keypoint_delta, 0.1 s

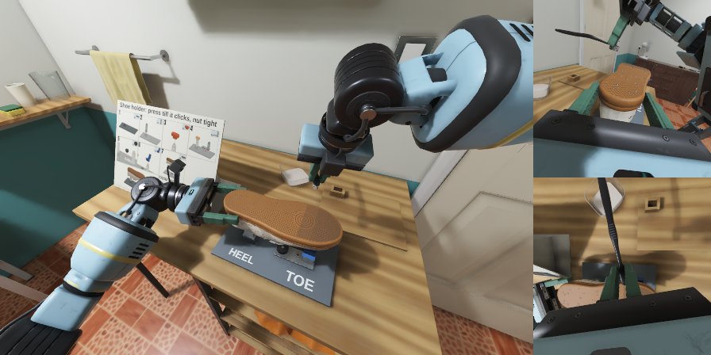R 109 255 313, -3 93 36, 98 10 -16, 12. L -66 325 294, 99 1 -14, -14 2 -99, 76. Base. Camera 465, 0 64 77, 100 0 0

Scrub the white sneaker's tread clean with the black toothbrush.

R487500477528507486504503484 L500500500502500510499500491 B500500500
